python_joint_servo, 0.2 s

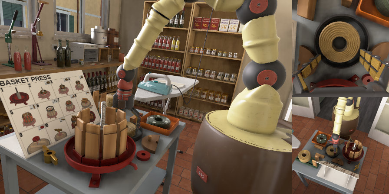R joints 41 19 44 89 0 27 -105, 426 -343 33, -1 0 -100, -90 44 1, 132. Torso joints 255. Base. Camera 644 467 460, -36 -89 -29, -93 34 11
arm.servo_j([0.715, 0.338, 0.766, 1.558, -0.001, 0.480, -1.828])
arm.gripper.move(0.132)
torso.move(0.255)
base.move(0.000, 0.000, 0.000)

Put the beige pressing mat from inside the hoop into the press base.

arm.servo_j([0.715, 0.342, 0.773, 1.559, -0.001, 0.465, -1.828])
